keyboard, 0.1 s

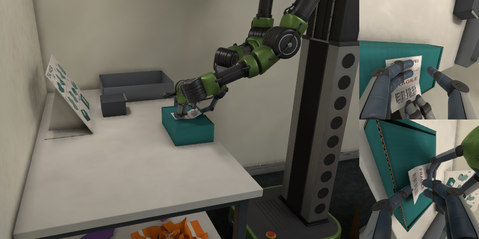R 71 469 1289, -72 67 -19, -64 -75 -17, 19, tips 0 -21 146, 12 15 146, -12 15 146. L -9 473 1280, -20 80 56, -22 -60 77, 26, tips 0 24 145, 12 -19 146, -12 -18 146. Base. Camera 1375, 0 38 93, 100 0 0

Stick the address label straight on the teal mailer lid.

R> d10 r2 w5 L> z25 index 0 -1 0
